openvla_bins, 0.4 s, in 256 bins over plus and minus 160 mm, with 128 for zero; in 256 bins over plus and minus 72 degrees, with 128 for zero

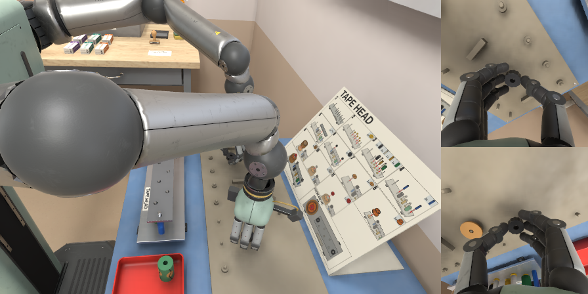R 64 199 615, -7 77 63, -31 58 -75, 24, tips 0 -19 144, 23 15 145, 0 23 147, -23 15 145. L 32 23 831, -7 78 62, -76 -44 47, 25, tips 0 19 144, 23 -18 145, 0 -23 147, -23 -16 145. Base. Camera 583, 7 -77 -63

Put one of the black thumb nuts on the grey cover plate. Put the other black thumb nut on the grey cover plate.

71 95 106 132 77 87 19 128 128 128 128 128 128 128 128 128 128 128 128 73 106 91 129 117 118 20 128 128 128 128 128 128 128 129 127 128 128 128 128 128 128
